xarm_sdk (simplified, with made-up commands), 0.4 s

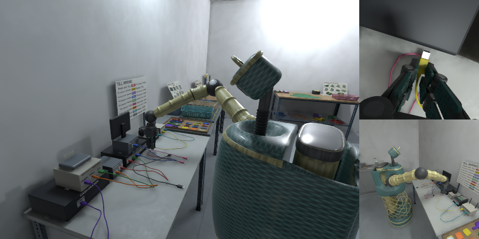R 817 -176 848, 1 0 -100, 35 -94 0, 14. Base. Camera -106 699 1474, 58 -76 -31, -79 -61 2
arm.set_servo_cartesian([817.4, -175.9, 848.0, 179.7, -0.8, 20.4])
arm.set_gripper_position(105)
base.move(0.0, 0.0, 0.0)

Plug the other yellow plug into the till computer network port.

arm.set_servo_cartesian([825.0, -172.8, 849.9, 179.8, -0.7, 20.4])
arm.set_gripper_position(0)
